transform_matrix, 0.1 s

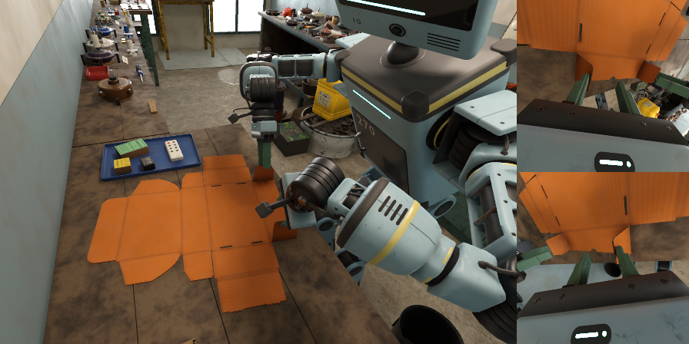R 456 -22 91, 5 49 -87, -5 -87 -50, 46. L 467 168 90, -2 -49 -87, -7 -87 49, 50. Base. Camera 688 560 574, -27 -72 -64, -95 29 7
right matrix: 0.998 -0.052 0.047 0.456 -0.068 -0.867 0.493 -0.022 0.015 -0.495 -0.869 0.091; gripper: 0.046
left matrix: 0.997 -0.073 -0.017 0.467 -0.072 -0.869 -0.490 0.168 0.021 0.490 -0.871 0.090; gripper: 0.050
base: 0.000 0.000 0.000

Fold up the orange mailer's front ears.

right matrix: 0.998 -0.052 0.045 0.455 -0.068 -0.866 0.495 -0.023 0.013 -0.497 -0.868 0.088
left matrix: 0.997 -0.071 -0.020 0.467 -0.072 -0.867 -0.493 0.169 0.018 0.493 -0.870 0.087
